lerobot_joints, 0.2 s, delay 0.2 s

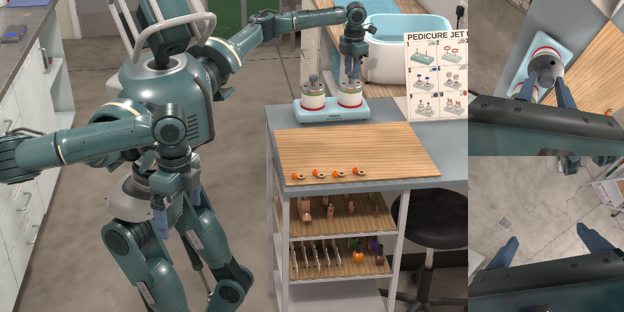R joints 14 111 10 120 -59 100 -148, 299 -376 292, 0 0 -100, 0 100 0, 110. L joints 67 94 -61 68 89 -96 -155, 313 685 157, 0 0 -100, 77 -64 0, 36. Torso joints 428. Base. Camera 873 -1181 1040, -41 74 -53, 89 46 -4
{"right_j1.pos": 14.1, "right_j2.pos": 111.2, "right_j3.pos": 10.1, "right_j4.pos": 120.1, "right_j5.pos": -59.4, "right_j6.pos": 99.7, "right_j7.pos": -148.0, "right_grip.pos": 100, "left_j1.pos": 67.4, "left_j2.pos": 93.7, "left_j3.pos": -61.1, "left_j4.pos": 68.3, "left_j5.pos": 88.9, "left_j6.pos": -96.4, "left_j7.pos": -154.9, "left_grip.pos": 33, "t1.pos": 427.6, "forward.pos": 0.0, "left.pos": 0.0, "turn_left.pos": 0.0}

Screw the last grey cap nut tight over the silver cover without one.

{"right_j1.pos": 14.1, "right_j2.pos": 111.2, "right_j3.pos": 10.0, "right_j4.pos": 120.2, "right_j5.pos": -59.5, "right_j6.pos": 99.7, "right_j7.pos": -148.0, "right_grip.pos": 100, "left_j1.pos": 65.9, "left_j2.pos": 93.8, "left_j3.pos": -60.3, "left_j4.pos": 68.2, "left_j5.pos": 89.3, "left_j6.pos": -95.9, "left_j7.pos": -116.3, "left_grip.pos": 33, "t1.pos": 427.6, "forward.pos": -0.1, "left.pos": 0.1, "turn_left.pos": 0.0}
